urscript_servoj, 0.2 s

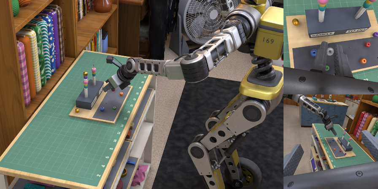R joints 23 23 13 134 -74 85 -44, 325 -109 1120, 13 99 -9, 91 -8 41, 110. L joints 63 87 -84 105 -114 30 25, 481 434 852, 66 -7 -75, -11 -99 0, 14. Torso joints 368. Camera -361 1791 1864, 38 -75 -55, -88 -47 4
servoj([0.4097, 0.3938, 0.2244, 2.3395, -1.2907, 1.4896, -0.7726]) # right
rq_move(0) # right
servoj([1.1059, 1.5209, -1.4731, 1.8326, -1.9936, 0.5259, 0.4303]) # left
rq_move(222) # left
set_torso([0.368])

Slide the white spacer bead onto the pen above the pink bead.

servoj([1.2090, 1.4183, -1.4667, 1.8063, -2.0088, 0.6530, 0.4797]) # left
rq_move(231) # left
